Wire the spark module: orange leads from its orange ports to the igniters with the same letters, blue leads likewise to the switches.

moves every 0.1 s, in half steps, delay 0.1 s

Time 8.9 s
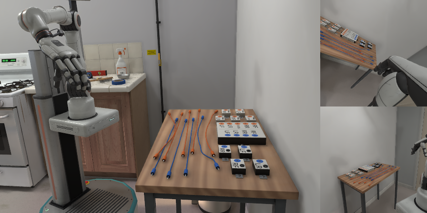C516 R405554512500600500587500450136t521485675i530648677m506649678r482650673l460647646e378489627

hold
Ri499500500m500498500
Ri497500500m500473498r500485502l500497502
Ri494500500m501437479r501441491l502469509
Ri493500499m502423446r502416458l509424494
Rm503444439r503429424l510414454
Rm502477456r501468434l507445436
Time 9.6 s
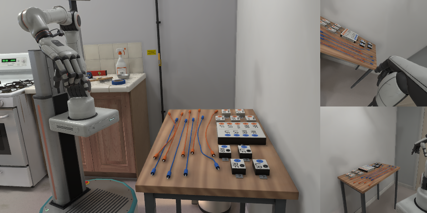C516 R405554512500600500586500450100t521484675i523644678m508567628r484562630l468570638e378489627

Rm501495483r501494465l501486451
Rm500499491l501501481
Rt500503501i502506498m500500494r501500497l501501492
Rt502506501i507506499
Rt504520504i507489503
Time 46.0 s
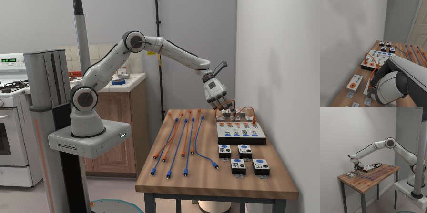C516 R585612579553585492483501401000t521552677i523580679m510564589r486562579l469559572e464518583

R497510499t501512496i502487496
R497514499t501514496i502486496
R496514500t501516495i503484495
Rt501517495i503482494
Rt501519494i503480493
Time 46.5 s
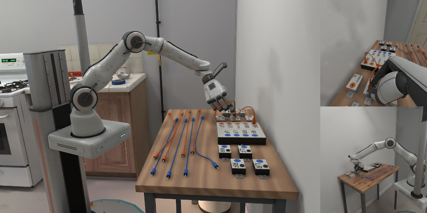C516 R585613579553584492483501401000t522553677i523580679m510564589r486562579l469559572e465518583

Rt501520493i503479492
Rt501524491i504476490
Rt503532487i506468486
R497512499t503533486i506467485
R497514499
R497516499
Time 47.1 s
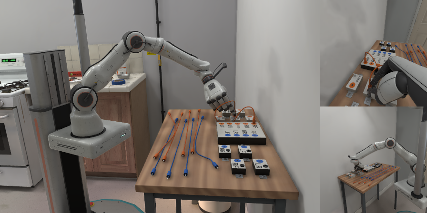C516 R585613579553584492483501401000t523554676i524579679m510564589r486562579l469559572e465519583

R497518499
R497520499
R497522499
R497524499
R497526499
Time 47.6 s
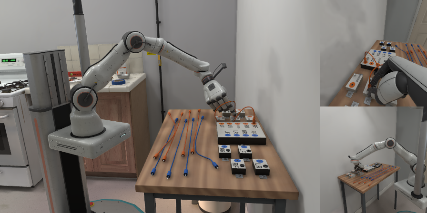C516 R585614579553584492483501401000t523554676i524579679m510564589r486562579l469559572e465519583

R497522499
R497522499
hold
R497514499
R497506499
R497504499
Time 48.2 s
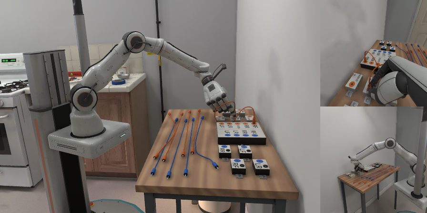C516 R585614579553584492483501401000t523554676i524579679m510564589r486562579l469559572e465519583

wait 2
R497504499t501529489i504470487m500500501r500499501l500500501
R497502499t500515494i501485493m500500503r500500504l501497503
R497500499t499499499i499501498m499499508r500495508l501498506
R496498500t499493500i498507499m499498509r500498507l501498507
R483488500501502502500t499492500i499508500l501499505
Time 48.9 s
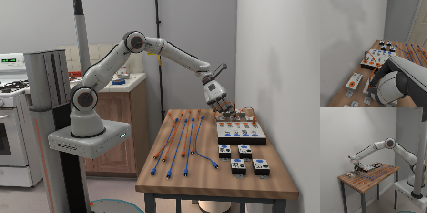C516 R585614579553585492483501401000t522552676i523580677m509563595r486558585l469557577e465519583

R473474502503506503500t499493501i499508501m500500503r500500503l500500502
R473464502512512508500t499498501i499503501m500500503r500500503l500500502
R477462503520520513500t500501500m500500503r500500503l500500502
R481462501524524518500i500499500m500500503r500500503l501500502
R486460501524524518500m500500503r500500503l501500502
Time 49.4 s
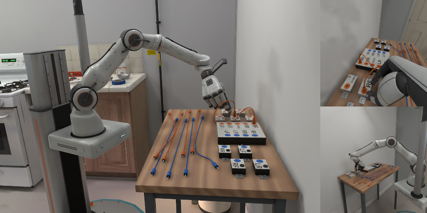C516 R579607580546589495471509405008t521546677i522588678m509562602r486558591l469556582e463516581

R487460499526524517500m500500503r500499502l501500502
R487460501526524517500r500499502
R487460501524522518500l500499501
R486462503524522518500
R482466503524524516500
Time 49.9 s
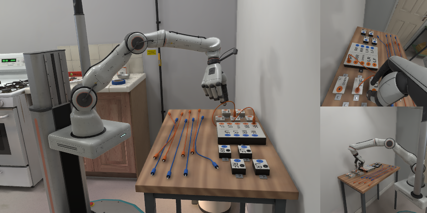C516 R575597582531595508448524418006t521547676i522587678m509562605r486557594l470556584e470522577

R476470505526524516500
R470478506526524517500
R466484507524524518500
R464490508524524518500
R463494510526522517500
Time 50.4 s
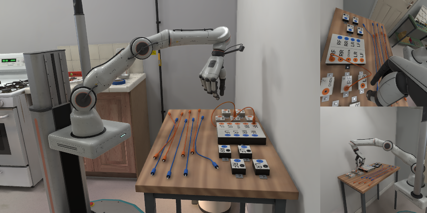C516 R567590585520595524427531439007t521547676i522587678m509562605r486557594l469555585e474526573

R462498509526522517500
R461502509524524518500
R461506509524524518500
R461512509524524518500
R462516507526522517500
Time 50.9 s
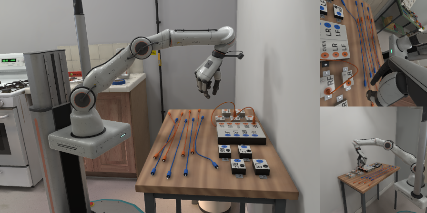C516 R558591589513590541411529464007t521547676i522587678m509562605r486557594l469555585e473524566

R465522505526522517500
R472528505524524518500
R477534503524524518500
R482538498524522516500
R484540498526522516500
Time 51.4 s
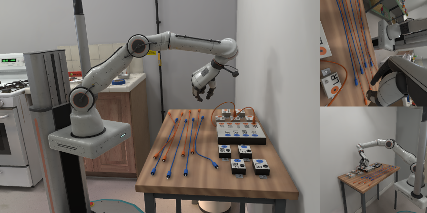C516 R550598592510580559402519491007t521547676i522587678m509562605r486557594l469555585e473522559

R487542499526524516500
R488542498524524518500
R490542497524524518500
R491542495523522515500
R492542497519518510500
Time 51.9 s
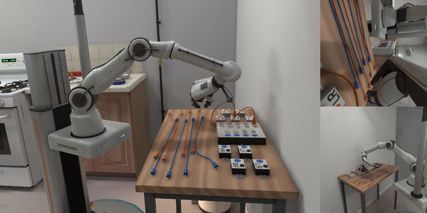C516 R548609592513567573401502516007t521547676i522587678m509562605r486557594l469555585e476527552

R495536498514512507500
R495520498506506504500
R497506499
hold
R497498499
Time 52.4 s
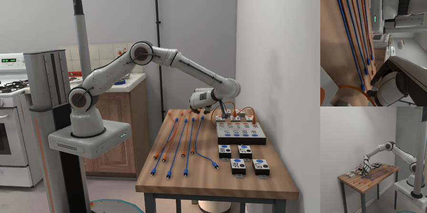C516 R548615592516562577403496524007t521547676i522587678m509562605r486557594l469555585e477529550

R497500499
R504510499499498498500
R510522498499496498500
R506524500
R500518500
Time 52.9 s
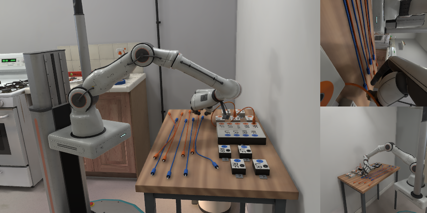C516 R549619592515562577402497522007t521547676i522587678m509562605r486557594l469555585e479533550

R499508498
R501504497
R501506497
R500510500
R498508501
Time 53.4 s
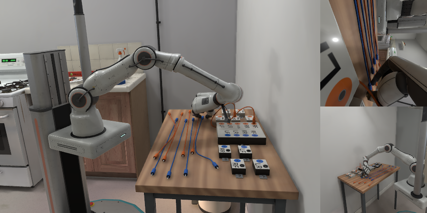C516 R550622592515562577402497522007t521547676i522587678m509562605r486557594l469555585e480535549

hold
hold
R494502500t501504500i500495500
R492502501
R492502501i501495500
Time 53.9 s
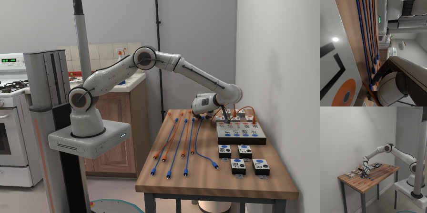C516 R549622592515562577402497522003t520549676i522584678m509562605r486557594l469555585e480534549

Rt501504501i500499500
hold
Rt501504500i500501500
Rt502504499i501495499
Rt502511496i502487496m500499497r500501497l501501498
